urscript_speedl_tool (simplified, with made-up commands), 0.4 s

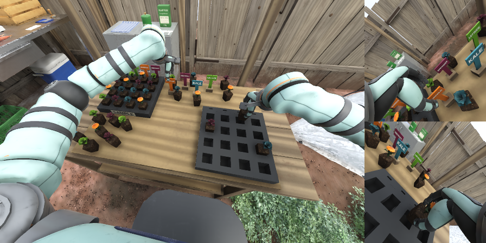R 235 368 303, 0 100 0, 18 0 98, 29, tips 13 18 104, 18 59 105, 3 59 105. L -68 339 507, 0 100 1, -18 1 -98, 42, tips 12 -12 105, 18 -66 105, 3 -66 105. Base. Head 10 46. Camera 467, -2 82 58, 100 3 0

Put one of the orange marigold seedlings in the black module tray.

right: speedl(in_tool([0.002, -0.007, 0.008, 0.00, 0.00, 0.00]), a=5)
right: rq_move(210)
right: set_thumb([0.000, 0.000, 0.000])
right: set_index([0.000, 0.000, 0.000])
right: set_middle([0.000, 0.000, 0.000])
left: speedl(in_tool([0.000, 0.000, 0.000, 0.00, 0.00, 0.00]), a=5)
left: rq_move(123)
left: set_thumb([0.000, 0.000, 0.000])
left: set_index([0.000, 0.000, 0.000])
left: set_middle([0.000, 0.000, 0.000])
set_base([0.000, 0.000, 0.000])
set_head([0.00, 0.00])
